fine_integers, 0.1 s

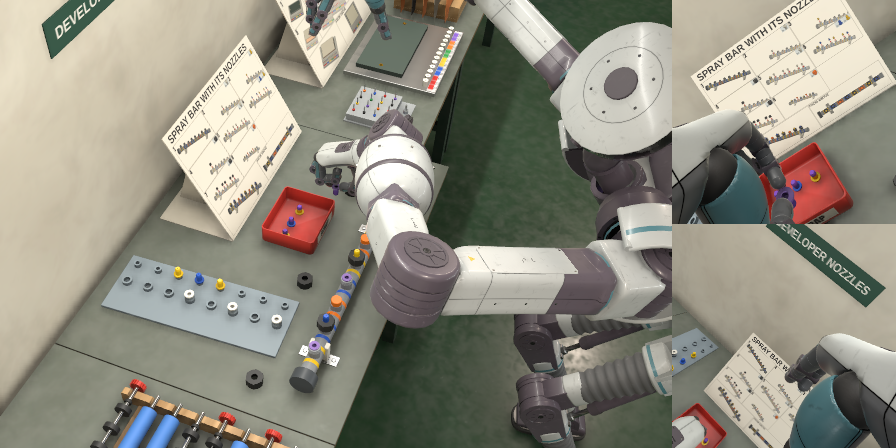R 682 -195 500, 0 0 -100, 100 0 0, 119, tips 21 -14 152, 30 130 154, 6 130 155. L 689 -99 147, 5 -2 -100, -97 25 -6, 5, tips 24 -40 133, 27 -74 136, 9 -56 79. Base. Camera 605 1161 1398, 4 -68 -73, -99 -10 4
68241,-19477,50050,-22219,-22199,23,11900,2129,-1359,15191,2995,12959,15360,573,13026,15451,68884,-9891,14650,-19051,24564,-705,453,2421,-3989,13285,2662,-7399,13567,893,-5565,7901,0,0,0

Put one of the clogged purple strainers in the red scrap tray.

68168,-19452,50097,-22216,-22203,13,11900,2125,-1353,15192,2996,12954,15362,572,13022,15453,73271,-10808,13651,-19029,24537,-848,0,2500,-4518,13068,2755,-6882,13284,895,-5575,7903,-17,-12,-1
